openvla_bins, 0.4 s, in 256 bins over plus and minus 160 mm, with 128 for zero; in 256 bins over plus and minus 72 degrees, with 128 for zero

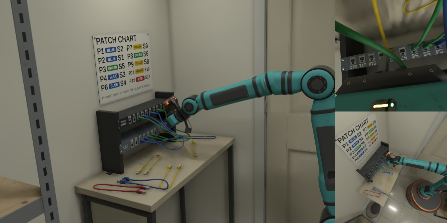R -24 92 1703, -63 55 54, -50 23 -83, 13. Camera 599, -6 -97 -23

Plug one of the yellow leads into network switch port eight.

122 127 132 128 128 128 0
